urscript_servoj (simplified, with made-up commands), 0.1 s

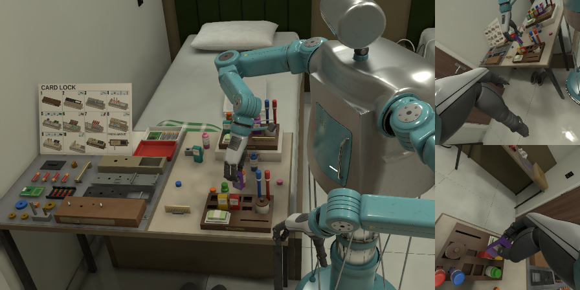R joints 80 43 -89 130 50 -75 50, 390 -107 984, -4 -17 -98, 78 61 -14, 15, tips 15 32 124, 24 61 125, 7 61 125. L joints 65 87 -63 122 106 -56 -34, 376 305 1045, 0 0 -100, -47 88 0, 96, tips 15 12 123, 21 -106 124, 4 -106 125. Torso joints 361. Base. Camera 728 971 1854, -21 -80 -55, -95 31 -9
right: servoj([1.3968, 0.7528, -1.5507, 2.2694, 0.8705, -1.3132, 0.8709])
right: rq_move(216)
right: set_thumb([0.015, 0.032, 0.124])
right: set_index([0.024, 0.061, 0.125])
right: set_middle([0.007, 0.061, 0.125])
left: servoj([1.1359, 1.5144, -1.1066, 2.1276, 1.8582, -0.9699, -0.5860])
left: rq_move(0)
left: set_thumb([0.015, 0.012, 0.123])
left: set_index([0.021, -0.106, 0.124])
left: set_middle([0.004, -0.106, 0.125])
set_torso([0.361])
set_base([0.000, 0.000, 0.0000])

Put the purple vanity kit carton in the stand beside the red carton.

right: servoj([1.4003, 0.7488, -1.6071, 2.2963, 0.8771, -1.2606, 0.7627])
right: rq_move(254)
right: set_thumb([0.015, 0.036, 0.123])
right: set_index([0.023, 0.059, 0.125])
right: set_middle([0.007, 0.058, 0.124])
left: servoj([1.1376, 1.5144, -1.1054, 2.1281, 1.8587, -0.9718, -0.5848])
